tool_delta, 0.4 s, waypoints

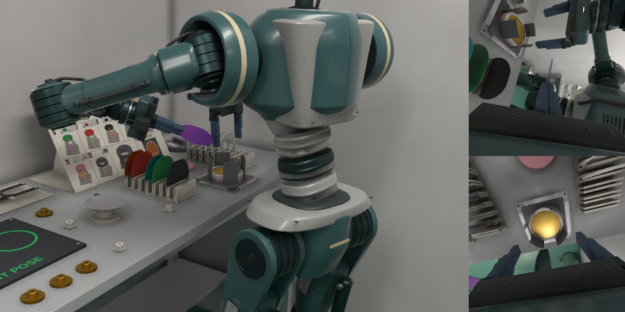R -4 400 1510, 8 100 -4, 51 0 86, 110. L -132 345 1368, 93 33 12, 35 -91 -21, 0. Base. Camera 533, 1 29 96, 100 -4 0

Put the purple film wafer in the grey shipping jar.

R496501436499509500500 L517492516475499483500 B500500500
